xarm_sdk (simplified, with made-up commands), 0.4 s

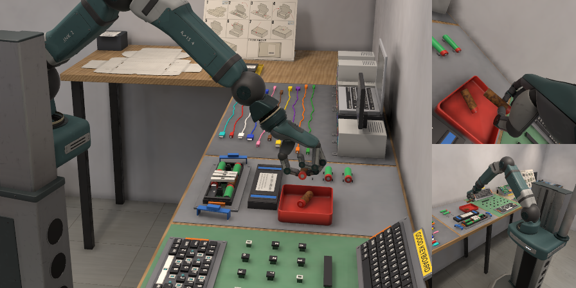R 101 -670 89, -10 -10 -99, 19 -98 8, 4, tips 18 32 107, 19 60 108, 6 43 68. Base. Camera -1256 -999 681, 87 35 -35, 37 -93 0
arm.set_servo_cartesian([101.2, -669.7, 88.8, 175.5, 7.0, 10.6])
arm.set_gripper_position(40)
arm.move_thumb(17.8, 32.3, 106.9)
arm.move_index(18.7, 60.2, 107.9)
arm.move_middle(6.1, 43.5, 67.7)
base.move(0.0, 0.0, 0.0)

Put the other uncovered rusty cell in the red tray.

arm.set_servo_cartesian([103.8, -691.9, 62.9, 174.6, 6.9, 10.6])
arm.set_gripper_position(0)
arm.move_thumb(19.8, 47.3, 99.0)
arm.move_index(21.3, 46.2, 99.9)
arm.move_middle(6.1, 44.4, 66.7)
base.move(0.1, 0.0, 0.0)
